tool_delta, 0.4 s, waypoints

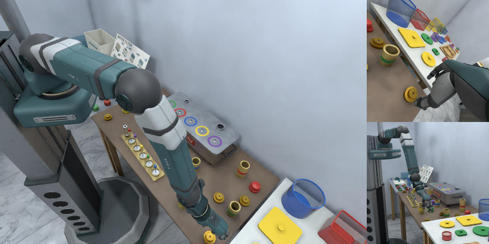R 155 803 228, 0 100 0, 85 0 -52, 41, tips 15 8 125, 15 85 125, 6 43 75. Camera 900, 4 72 69, 100 -6 0

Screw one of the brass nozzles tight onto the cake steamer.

R500500549500500500501t500500500m500500500
